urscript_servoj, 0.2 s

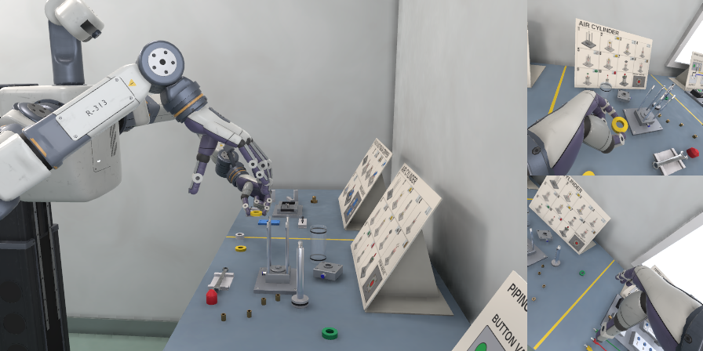R joints 54 73 -25 114 78 -88 22, 500 -371 337, 0 0 -100, 99 17 0, 96, tips 15 -12 123, 21 106 124, 4 106 125, -13 107 122, -28 104 102. L joints 100 69 -134 120 -21 -9 164, 488 173 137, 3 -77 -63, -100 -3 0, 17, tips 15 -24 124, 15 -68 126, 6 -45 64, -10 -42 58, -21 -41 52. Torso joints 710. Base. Camera 629 -1146 517, -9 98 -20, 100 9 -1
servoj([0.9422, 1.2682, -0.4285, 1.9863, 1.3536, -1.5366, 0.3830]) # right
rq_move(0) # right
set_thumb([0.015, -0.012, 0.123]) # right
set_index([0.021, 0.106, 0.124]) # right
set_middle([0.004, 0.106, 0.125]) # right
set_ring([-0.013, 0.107, 0.122]) # right
set_little([-0.028, 0.104, 0.102]) # right
servoj([1.7515, 1.2042, -2.3470, 2.1005, -0.3720, -0.1589, 2.8696]) # left
rq_move(209) # left
set_thumb([0.015, -0.024, 0.124]) # left
set_index([0.015, -0.068, 0.126]) # left
set_middle([0.006, -0.045, 0.064]) # left
set_ring([-0.010, -0.042, 0.058]) # left
set_little([-0.021, -0.041, 0.052]) # left
set_torso([0.710])
set_base([0.000, 0.000, 0.0000])

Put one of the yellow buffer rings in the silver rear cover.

servoj([0.9395, 1.2697, -0.4277, 1.9864, 1.3546, -1.5335, 0.3828]) # right
servoj([1.7994, 1.0403, -2.3219, 2.1155, -0.1290, -0.2874, 2.7777]) # left
rq_move(250) # left
set_thumb([0.016, -0.031, 0.123]) # left
set_index([0.016, -0.061, 0.124]) # left
set_ring([-0.010, -0.041, 0.058]) # left
set_base([0.000, 0.000, 0.0001])
